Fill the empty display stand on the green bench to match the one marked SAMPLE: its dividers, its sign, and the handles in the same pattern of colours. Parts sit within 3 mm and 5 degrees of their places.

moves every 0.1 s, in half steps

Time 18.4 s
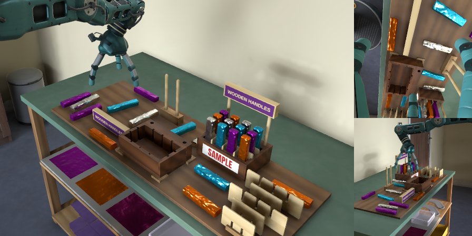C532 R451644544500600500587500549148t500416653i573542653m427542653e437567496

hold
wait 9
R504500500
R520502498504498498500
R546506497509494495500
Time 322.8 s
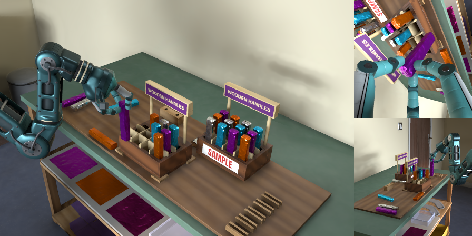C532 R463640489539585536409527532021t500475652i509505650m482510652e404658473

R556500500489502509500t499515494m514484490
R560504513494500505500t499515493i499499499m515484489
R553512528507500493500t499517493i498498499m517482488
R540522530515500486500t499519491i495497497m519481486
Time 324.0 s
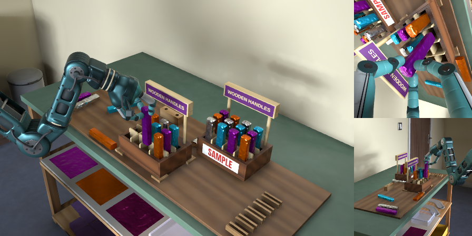C532 R478647494540584538410528533021t500475652i509505650m482510652e403659475

R500502500504500498500t499515494m514485491
R502504500504500498500t499515493m514485490
R502504500t499515493m514485490
R500506500t499515494m514485491
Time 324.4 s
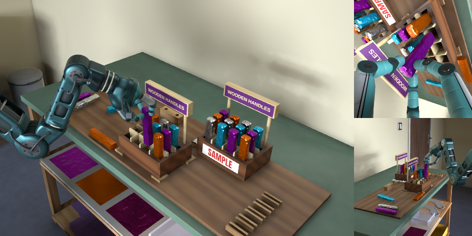C532 R478648494541582539410529534021t500475652i509505650m482510652e401660474

R500508500t499515494m514484491
R500510500t499515494m514484490
R500508500t499515494m514484490
R500508500t499515494m514484490
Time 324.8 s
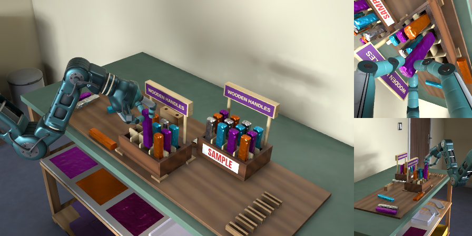C532 R478650494541582539410529534021t500475652i509505650m482510652e400661474

R502508502t499515493m514484490
R502508504t499515493m514484490
R502506504t499515493m514484490
R502506502t499515494m514484490
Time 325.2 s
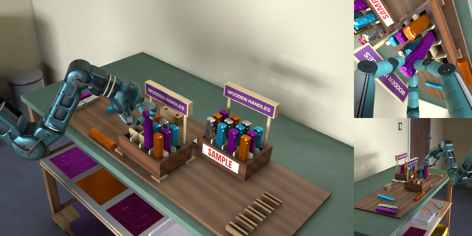C532 R478652494541582539410529534021t500475652i509505650m482510652e399662474

R502508502t499514494m514484490
R500508500t499514494m514484490
R500508500t499515494m514484490
R500508500t499515494m514484490
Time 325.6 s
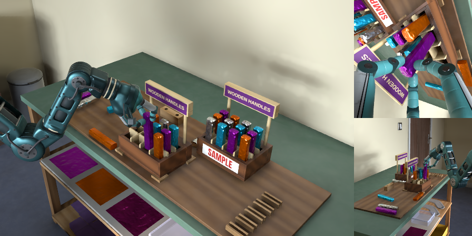C532 R479654494541582539410529534021t500475652i509505650m482510652e398663474

R500508500t499515494m514484490
R498506498t499515494m514484490
R498504498t499515494m514484490
R498504498t499515493m514484490
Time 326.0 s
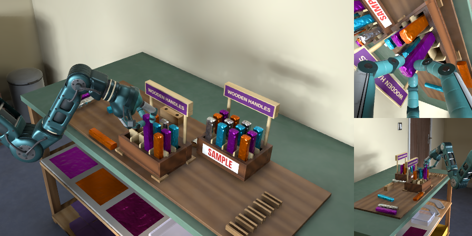C532 R478655494541582539410529534021t500475652i509505650m482510652e397663474

R498504498t499515493m514484490
Rt499515493m514484490
Rt499515494m514484490
Rt499514494m514484490
Rt499514494m514484490
R500504500t499515494m514484490
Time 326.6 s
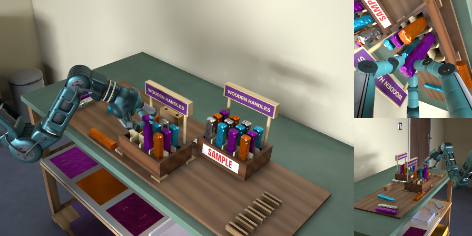C532 R478655494541582539410529534021t500475652i509505650m482510652e396664474

R500512500t499515494m514484490
R500522500t499515494m514484490
R500528500t499515494m514484490
R498532500t499515494m514484490
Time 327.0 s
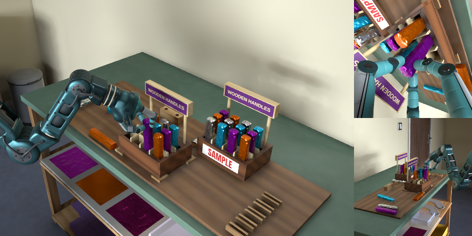C532 R478660494541582539410529534021t500475652i509505650m482510652e394666474

R500534500t499515493m514484490
R500530500t499515493m514484490
R500522500t499515493m514484490
R500514500t499515494m514484490
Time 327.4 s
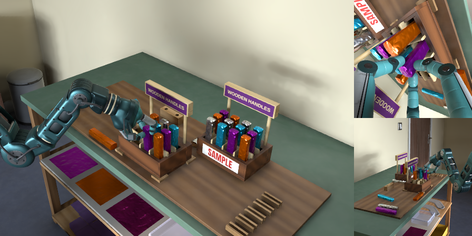C532 R478666494541582539410529534021t500475652i509505650m482510652e390668473

R500510500t499514494m514484490
R500508500t499514494m514484490
Rt499515494m514484490
Rt499515493i499499499m515484489
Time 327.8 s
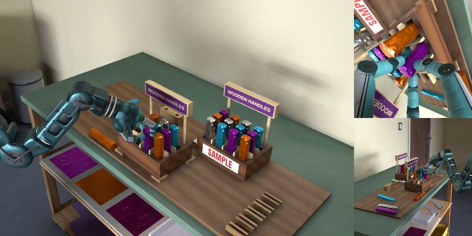C532 R478667494542582539410529534021t500475652i509505650m482510652e389668473

Rt499517492i497498499m517482488
Rt499519491i495497498m519481486
Rt499512495i497498499m512489493
Rt500502499i500500499m502498499
R500502500t500499500i501501500m499500500
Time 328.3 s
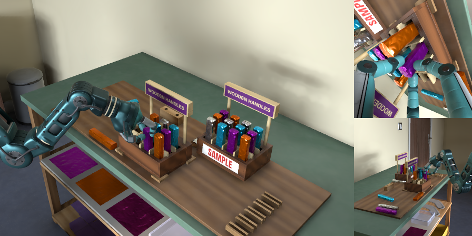C532 R478667494541582539410529534021t500474652i509505650m482511652e389668473

Rt500499500i502501500m499501500
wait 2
Rt500499499i502501500m500500499
R500502500t500495500i507504501m496502500
Rt500494500i513507502m495503500
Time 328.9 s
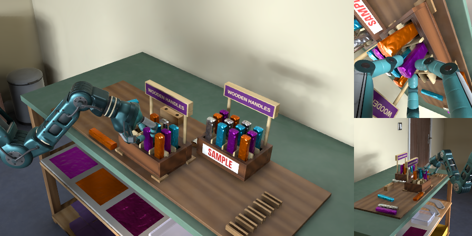C532 R478668494541582539410529534028t500471652i512507650m479512652e389669473

R500498500t500496501i512507502
R500494500t500500501m498501501
R500492500t500503501
R500492500t500504500
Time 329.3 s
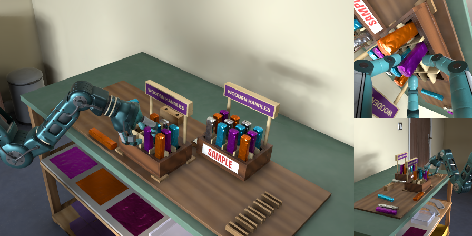C532 R478667494541582539410529534042t500468653i524514652m475515652e389668473

R500490500i501501500
R500490500
R500488500
R500486500
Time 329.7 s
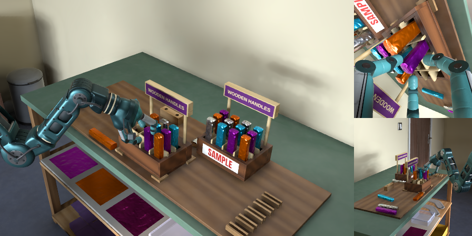C532 R478665494541582539410529534041t500471653i525514652m475514653e390668473

R500482500
R496472496
R493466493
R495478494
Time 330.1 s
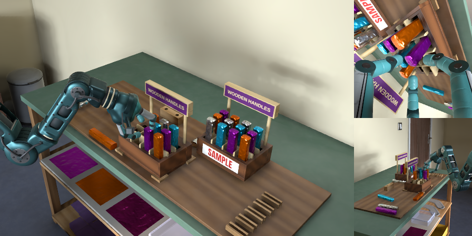C532 R477659493541582539410529534041t500471653i525514652m475514653e393666473

R498492498502498500500
hold
R500500500500500500500
hold
R500500500
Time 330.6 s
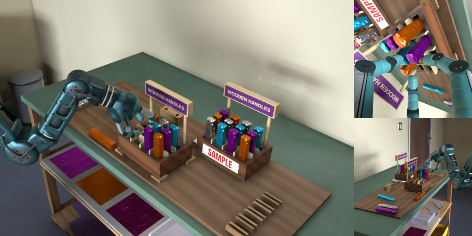C532 R477658493541582540410529533041t500471653i525514652m475514653e394666473

R498500502502500502500t500498500i502501500m498501500
R493500511515506504500
R486498522529514507500
R478500533542520511500
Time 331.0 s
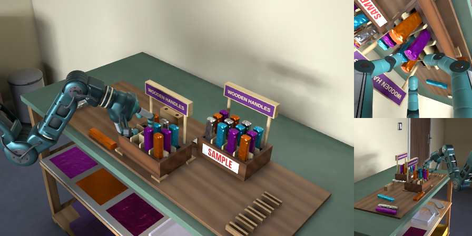C532 R476658496541578547411522541045t500469653i527515652m473515653e393666473

R472500539552522516500
R469504546559526522500
R467506550563530525500
R468508554566532529500
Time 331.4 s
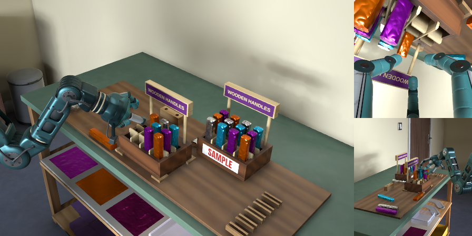C532 R469658506543560568421488560045t500469653i527515652m473516653e386670473

R468510554566534531500
R468512552564534531500
R467512550564534531500
R470514552562536535500
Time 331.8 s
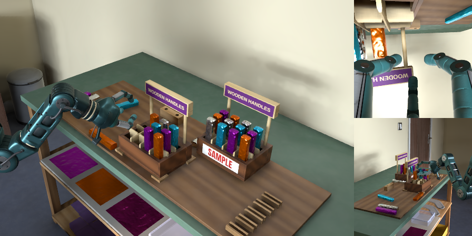C532 R463660516550537579442447562045t500469653i527515652m473516653e375675475

R470514552561538537500
R468514554559538538500
R468514554557538538500
R468516554555540542500
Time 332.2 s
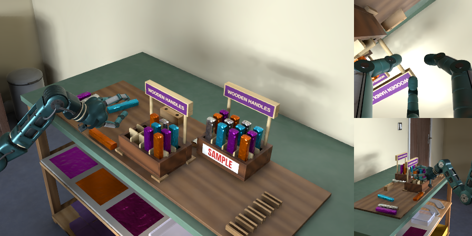C532 R456663530567516572481409537045t500469653i527515652m473516653e364677476

R468518554553540544500
R468518556551540545500
R468518556549542545500
R468518556546544547500
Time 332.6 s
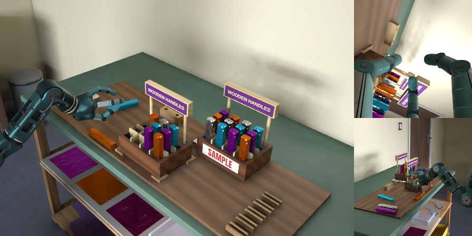C532 R449667541583515554519402499045t500469653i527515652m473516653e360678479

R466518554544544547500
R466518554542544550500
R464518556540546552500
R464518556538546552500
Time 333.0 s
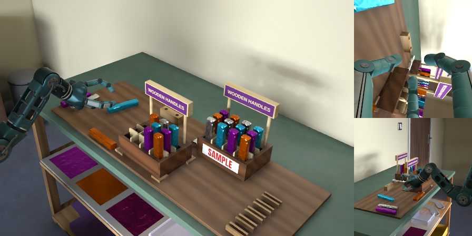C532 R442671553589534532545420459045t500469653i527515652m473516653e363676487

R462518555536546554500
R462516555532548555500
R460514555528548555500
R460512553527548557500
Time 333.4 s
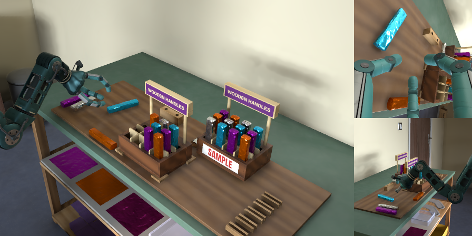C532 R434675563580558515549450429045t500469653i527515652m473516653e368671500

R459512551525548558500
R459510551523550558500
R457508551521552558500
R455508551516552557500
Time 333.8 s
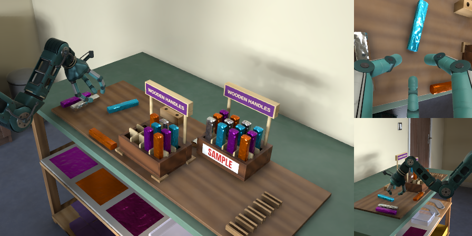C532 R423678576547588501528486405045t500469653i527515652m473516653e374663512

R455508549514552555500
R459506545512550549500
R464504540511546543500
R469504532508538533500
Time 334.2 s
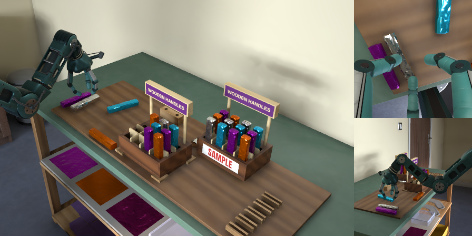C532 R413680586511599498494499400045t500469653i527515652m473516653e377656520

R476504523505528524500
R487502513504514514500
hold
R500500500500502500500
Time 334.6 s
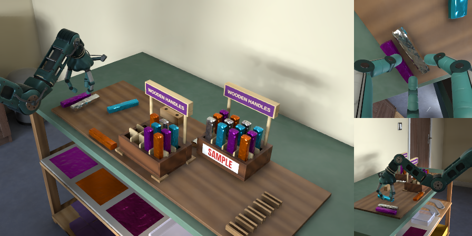C532 R410681589499600500481500402045t500469653i527515652m473516653e378655522

R500500498
hold
hold
hold
R502514498500496500500
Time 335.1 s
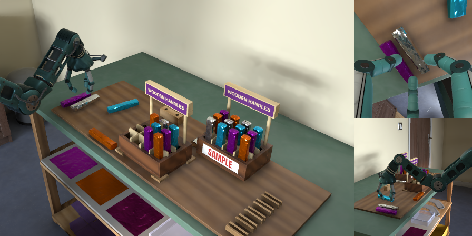C532 R410681589500600500480500402045t500469653i527515652m473516653e378655522

R502530498500494500500
R504538496500496500500
R504536498500496500500
R502530498
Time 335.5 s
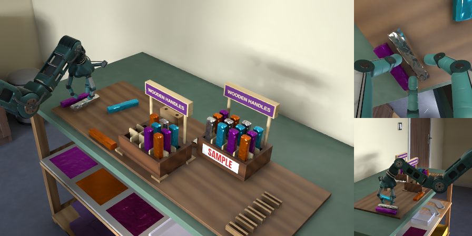C532 R410688589500600500484499401045t500469653i527515652m473516653e377657519

R500524498
R500518500
R502512500
R506510495
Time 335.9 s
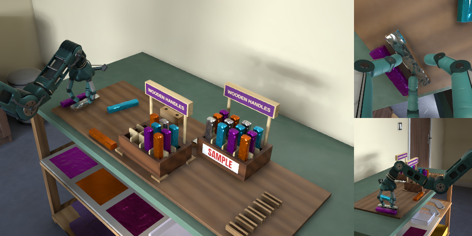C532 R410691588500600500484500401045t500469652i527515652m473515652e377658518

R509510491t500499500
R513510489
R515510486
R515510486
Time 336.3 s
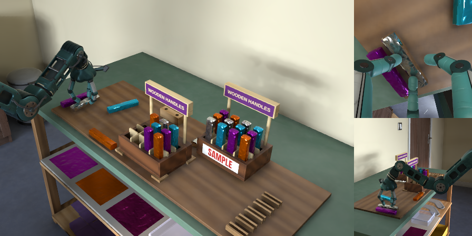C532 R412691587499600500484500401045t500469652i527515652m473515652e378658517

R511510489
R507504493
R504498496
R502486498
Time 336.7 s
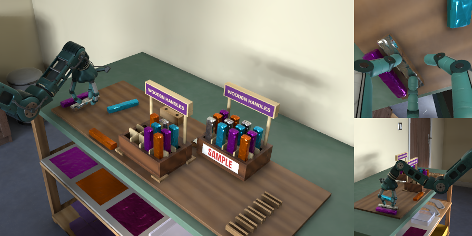C532 R414691585499600500484500401045t500468652i527515652m473515652e378658517

R502474498
R500462500
R500458500
R500472500
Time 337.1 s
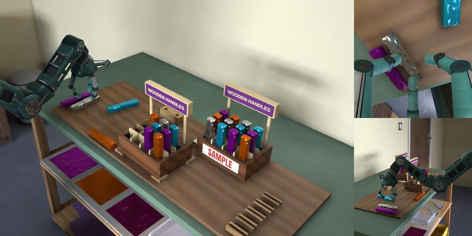C532 R414684585500600500484500401046t500468652i527515652m473516653e379656519

hold
hold
hold
R491496507500498500500
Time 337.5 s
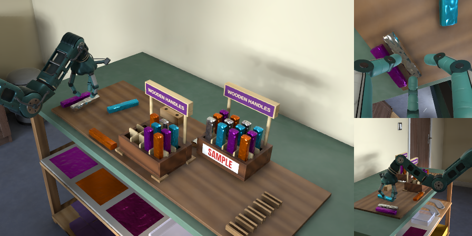C532 R414683585500600499484499401046t500468652i527515652m473516653e380656519

R481492514
R480492518502498498500
R482494516
R489496509500498500500
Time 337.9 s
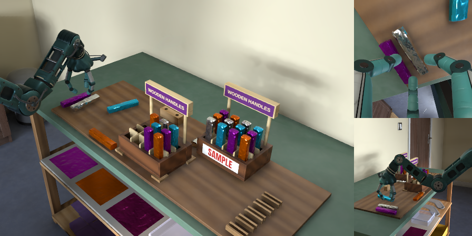C532 R410681589501600500486500401046t500468652i527515652m473516653e378655521

hold
hold
R502516500
R502532500500502500500
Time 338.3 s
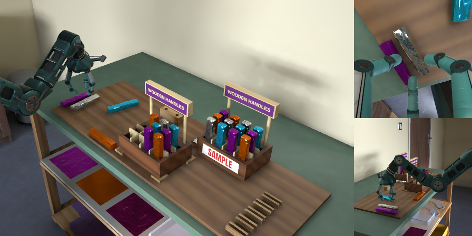C532 R410682589500600500486500401046t500468652i527515652m473516653e378655521

R500538498
R500536498
R502530498
R500524498
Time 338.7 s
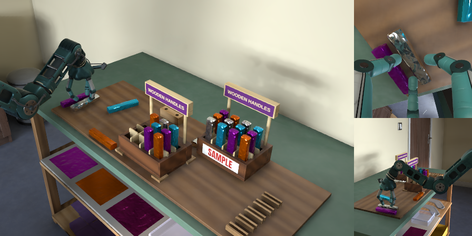C532 R410690589500600500485500401046t500468652i527515652m473516653e377658519

R500518500
R500514500
R506508497
R509502493
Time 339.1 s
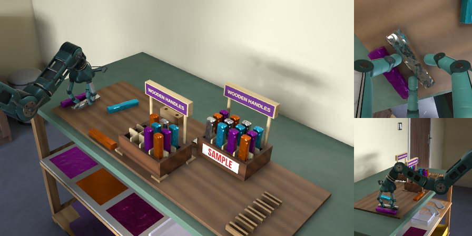C532 R410693589500600500485500401046t500468652i527515652m473516653e376658518

R511500491
R511498491
R506494495
R502488500
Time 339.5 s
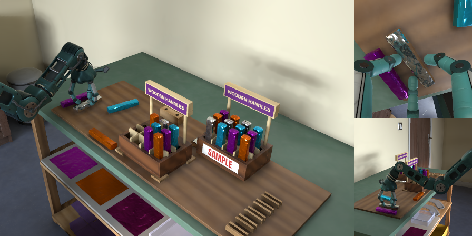C532 R412692587500600500485500401046t500468652i527515652m473516653e377659517

R500480500
R500472500
R500462500
R500458500
